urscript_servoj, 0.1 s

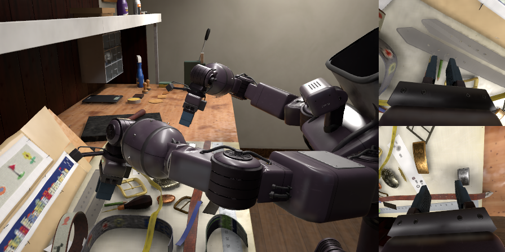R joints 117 78 -54 114 -89 90 67, 707 -190 148, 33 14 -93, -2 -99 -16, 53. L joints 130 60 -84 76 -98 81 66, 893 206 74, 34 12 -93, 36 -93 1, 23. Torso joints 82. Camera 598 988 532, 8 -94 -32, -100 -8 -1
servoj([2.0461, 1.3679, -0.9352, 1.9876, -1.5489, 1.5716, 1.1742]) # right
rq_move(110) # right
servoj([2.2654, 1.0559, -1.4579, 1.3202, -1.7068, 1.4167, 1.1574]) # left
rq_move(193) # left
set_torso([0.082])

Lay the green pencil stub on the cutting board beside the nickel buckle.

servoj([2.2574, 1.0516, -1.4595, 1.3190, -1.7118, 1.4089, 1.1606]) # left
